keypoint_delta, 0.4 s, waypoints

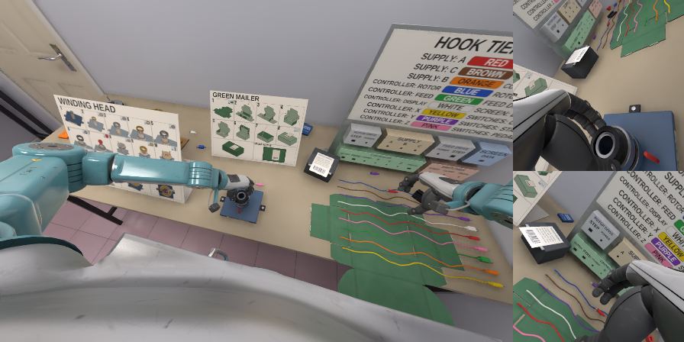R 435 447 216, 0 100 0, 24 0 97, 57, tips 15 11 124, 24 83 125, 6 83 125. L -60 588 302, 0 100 1, -87 0 -50, 44, tips 15 -18 124, 24 -77 125, 6 -77 125. Base. Head 14 55. Camera 668, 0 82 58, 100 0 0

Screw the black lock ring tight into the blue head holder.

R500500499498500497500500505t500500500i500501500m500501500 L500500501514499475488499522t500501500i500497500m500497500 B500500500 E497499
